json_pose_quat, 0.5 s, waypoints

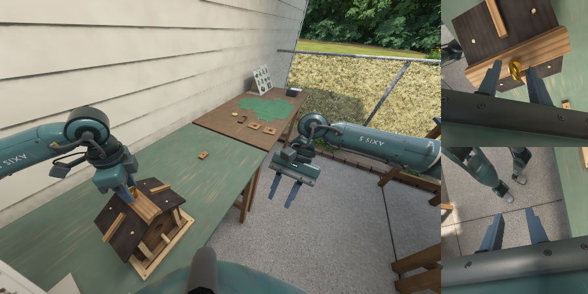R 333 -192 224, -38 33 -86, 65 76 0, 34. L 385 222 238, 1 0 -100, 98 22 1, 40. Base. Head -5 38. Camera 115 -8 589, 78 -7 -62, -9 -100 0
{"right": {"position": [0.333, -0.192, 0.224], "rotation": [0.246, -0.338, -0.904, -0.090], "gripper": 0.034}, "left": {"position": [0.385, 0.222, 0.238], "rotation": [0.003, 0.624, 0.781, 0.005], "gripper": 0.040}, "base": [0.000, 0.000, 0.000], "head": [-0.088, 0.664]}

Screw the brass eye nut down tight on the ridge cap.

{"left": {"rotation": [0.003, 0.623, 0.782, 0.005], "gripper": 0.012}}
